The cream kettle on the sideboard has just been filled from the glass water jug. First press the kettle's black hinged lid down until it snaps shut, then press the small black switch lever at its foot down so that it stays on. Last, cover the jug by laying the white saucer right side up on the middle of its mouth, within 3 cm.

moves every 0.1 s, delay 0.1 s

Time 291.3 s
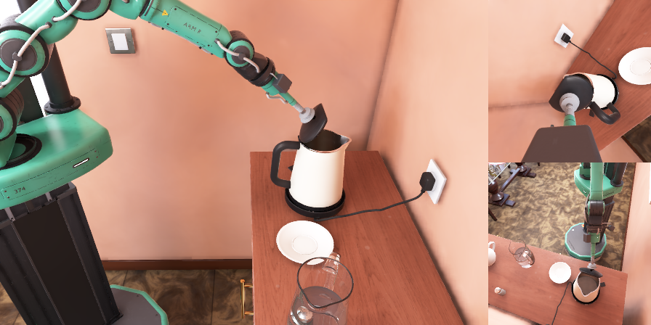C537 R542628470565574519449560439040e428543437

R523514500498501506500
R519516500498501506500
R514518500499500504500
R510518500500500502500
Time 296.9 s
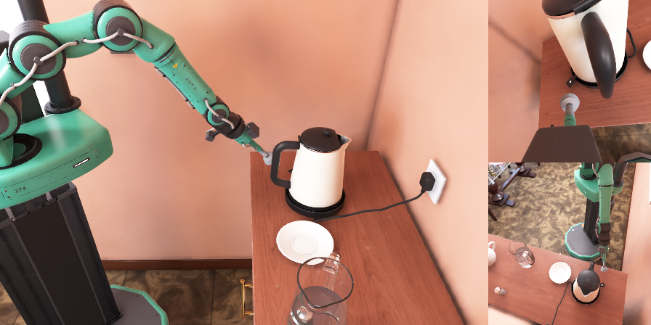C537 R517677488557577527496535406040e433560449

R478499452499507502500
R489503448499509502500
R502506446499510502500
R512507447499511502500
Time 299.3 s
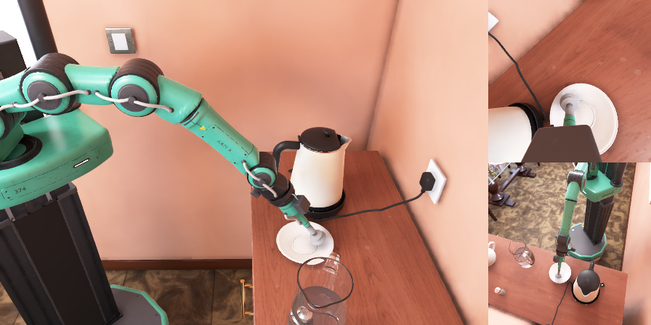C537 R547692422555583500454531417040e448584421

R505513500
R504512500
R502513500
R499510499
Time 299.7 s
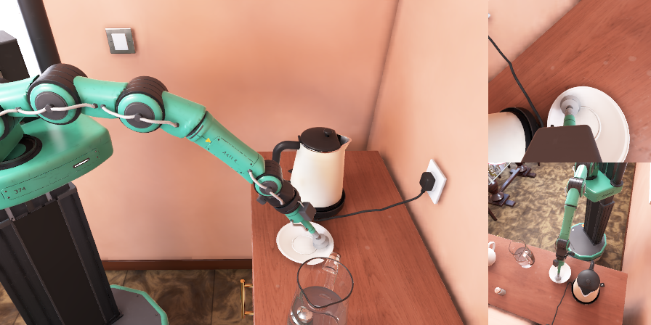C537 R552698422556583500455531416040e449593421

R496508499
hold
hold
R494506500500500500460
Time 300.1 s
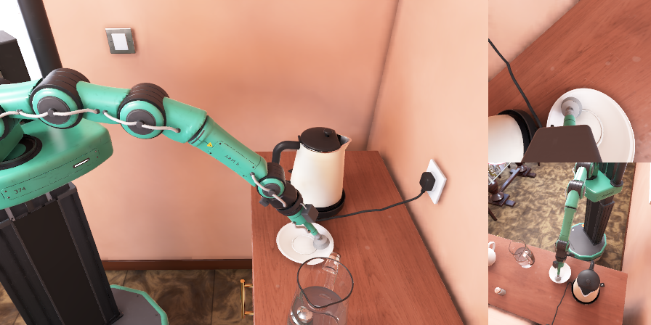C537 R553699422556583500455531416040e449596421

hold
hold
hold
hold
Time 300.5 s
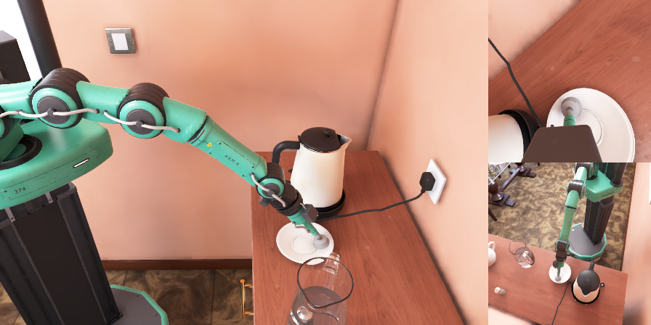C537 R553699422556583500455531416000e449596421

R497507499
hold
hold
R501506499
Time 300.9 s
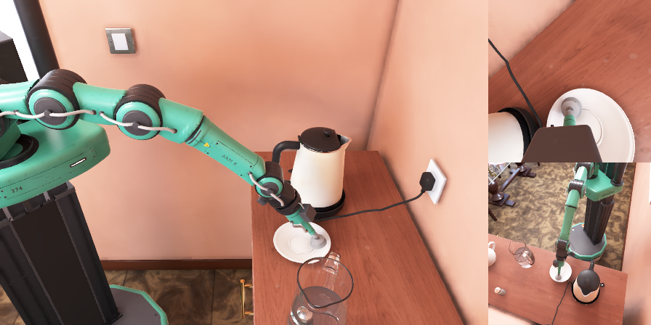C537 R551699422555584501454531417000e449597421

hold
hold
R500497499
R499488498
R499475496
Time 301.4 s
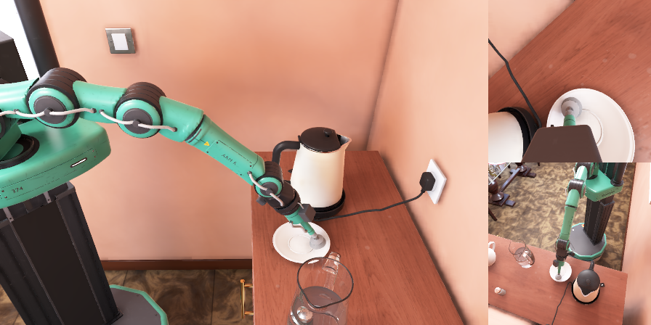C537 R550699422555583500454531417000e449596421

R498465492500500499500
R497457486500502500500
R496452482500503500500
R496450479500503500500
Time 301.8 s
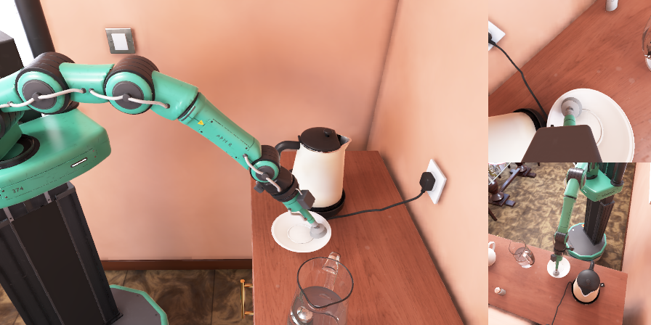C537 R549683418556583499453531418000e448582419

R496451478500503501500
R497451476500503501500
R497453473500504501500
R497455470500504501500
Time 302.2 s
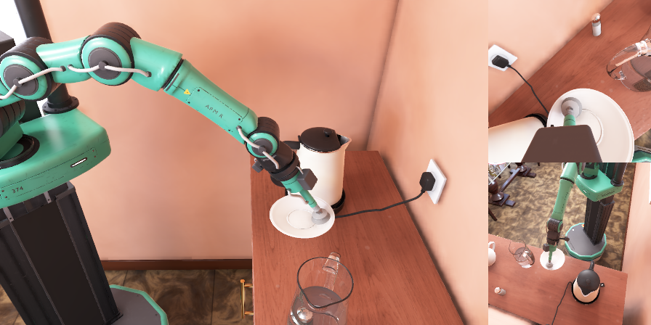C537 R546661408555583496448531420000e443565416

R498458466500505501500
R501464461500506501500
R504470456500506501500
R506480451500507501500
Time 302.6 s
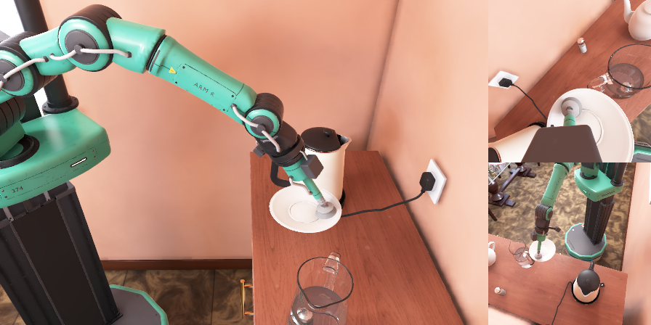C537 R545644393553584491440530425000e438556410

R507488448500507501500
R507497446500507501500
R508503446500508500500
R506510449500507500500
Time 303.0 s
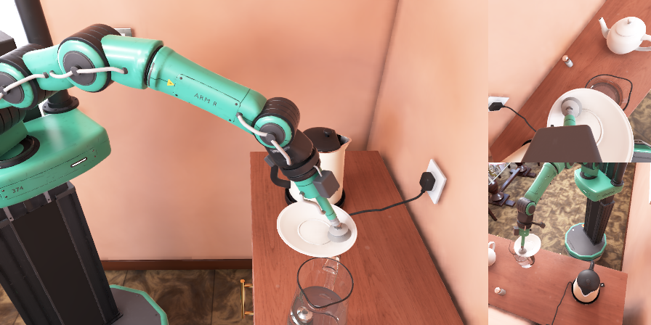C537 R547640371549586487432529433000e440561402

R505512454499506500500
R504511465499505500500
R503508477
R502504488500501499500
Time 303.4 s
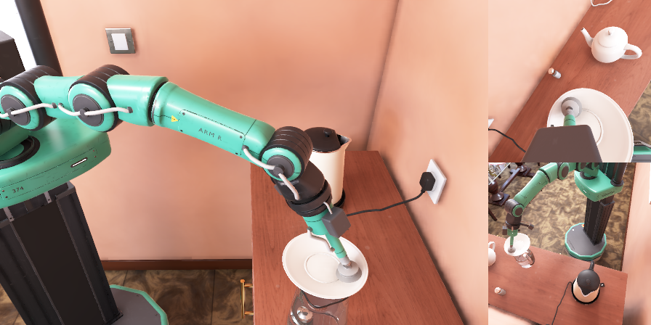C537 R548645354547587482426528439000e443576393

hold
hold
hold
R503500498
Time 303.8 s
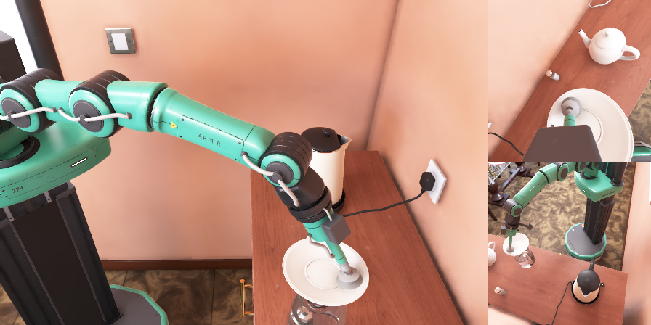C537 R548645352547586482425528440000e443578392

R503501498
R503502498
R504503499499499499500
R504504499
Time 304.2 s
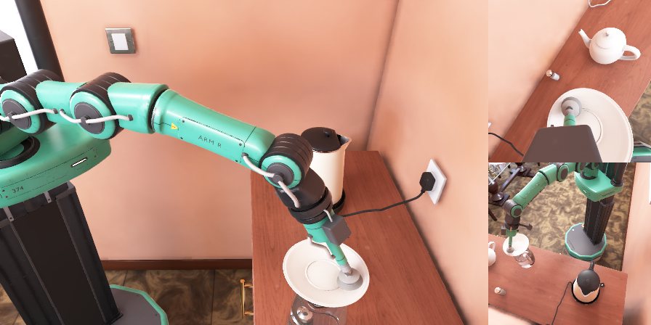C537 R548646352547586482425528440000e443579392

R503504499
R503504498
R503504498
R503505498
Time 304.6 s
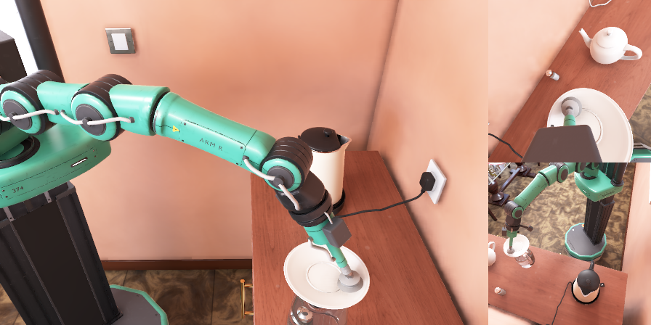C537 R549648352547586481426528439000e443579392

R503506499
R502506499
R502500498
hold
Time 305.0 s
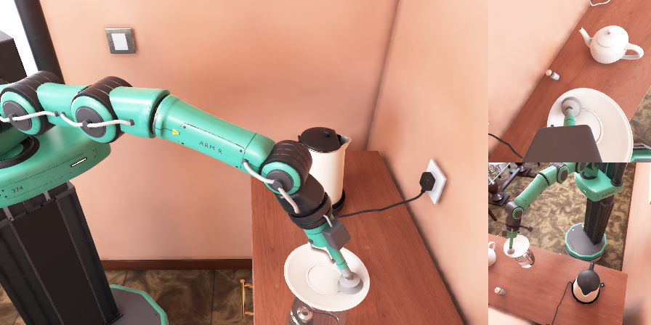C537 R549648352548586482426529439000e443580392

hold
hold
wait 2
R503500499500500500530
hold
